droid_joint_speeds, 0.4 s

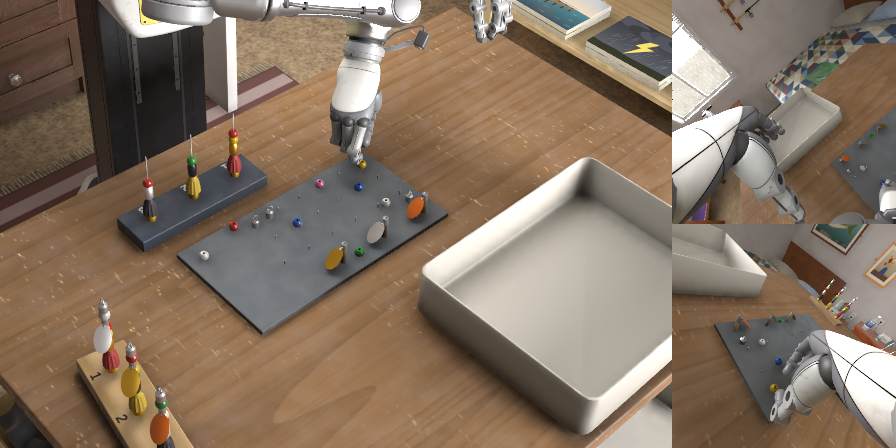R joints 108 22 -93 83 -100 98 -46, 596 44 40, 7 2 -100, 61 -79 3, 12, tips 16 31 122, 18 72 123, 7 47 80, -10 43 71. L joints 99 54 -56 100 77 -98 65, 678 137 323, 0 0 -100, -100 0 0, 104, tips 9 10 133, 25 -112 135, 6 -113 135, -11 -113 131. Torso joints 571. Camera 1686 -809 1203, -58 43 -69, 56 83 5

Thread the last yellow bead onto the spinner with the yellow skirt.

[-0.01, 0.00, 0.00, 0.01, -0.01, 0.00, 0.01, 0.89, 0.000, 0.000, 0.000, 0.000, 0.000, 0.000, 0.000, 0.000, 0.000, 0.000, 0.000, 0.000, 0.00, 0.00, 0.00, 0.00, 0.00, 0.00, 0.00, 0.00, 0.000, 0.000, 0.000, 0.000, 0.000, 0.000, 0.000, 0.000, 0.000, 0.000, 0.000, 0.000, 0.000]
